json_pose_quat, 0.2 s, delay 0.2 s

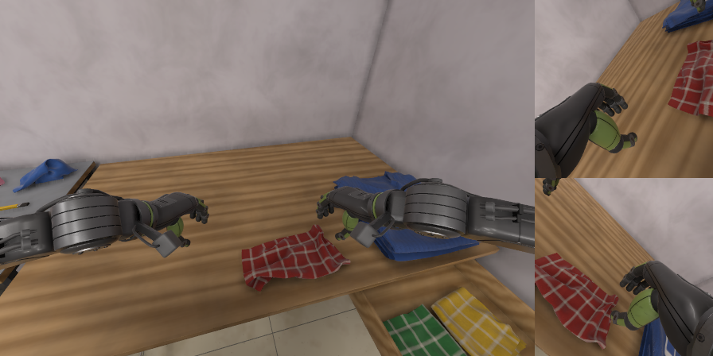R 439 -143 924, 19 10 -98, 87 45 21, 46, tips 15 16 124, 21 78 126, 4 77 125, -13 77 122, -28 80 109. L 424 174 919, 20 -7 -98, -91 36 -21, 46, tips 15 -16 124, 21 -77 125, 4 -77 125, -12 -78 122, -27 -80 109. Base. Head 0 36. Camera 117 8 1295, 80 0 -59, 0 -100 1
{"right": {"position": [0.439, -0.143, 0.924], "rotation": [0.053, 0.515, 0.851, 0.092], "gripper": 0.046, "thumb": [0.015, 0.016, 0.124], "index": [0.021, 0.078, 0.126], "middle": [0.004, 0.077, 0.125], "ring": [-0.013, 0.077, 0.122], "little": [-0.028, 0.080, 0.109]}, "left": {"position": [0.424, 0.174, 0.919], "rotation": [0.062, -0.558, 0.823, -0.085], "gripper": 0.046, "thumb": [0.015, -0.016, 0.124], "index": [0.021, -0.077, 0.125], "middle": [0.004, -0.077, 0.125], "ring": [-0.012, -0.078, 0.122], "little": [-0.027, -0.080, 0.109]}, "base": [0.000, 0.000, 0.000], "head": [0.000, 0.628]}

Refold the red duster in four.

{"right": {"position": [0.439, -0.145, 0.923], "rotation": [0.053, 0.515, 0.851, 0.093]}, "left": {"position": [0.424, 0.171, 0.920], "rotation": [0.063, -0.558, 0.823, -0.084], "little": [-0.027, -0.079, 0.109]}, "base": [0.007, -0.013, 0.147], "head": [0.000, 0.630]}
